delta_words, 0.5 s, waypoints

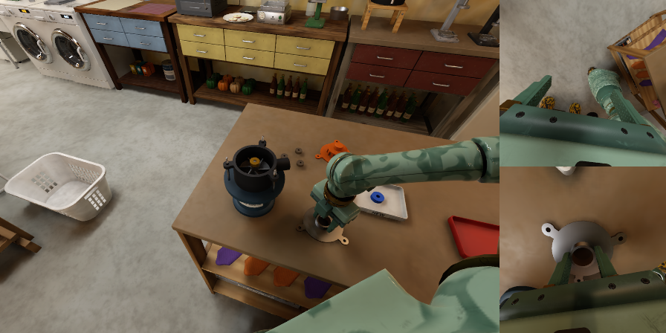R 209 554 293, 0 100 0, 53 0 -85, 43. L -508 216 92, 0 100 0, 92 0 39, 110. Base. Head -23 48. Camera 573, 0 74 67, 100 0 0

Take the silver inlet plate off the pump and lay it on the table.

R down 3 open 23 L right 0 B500500500
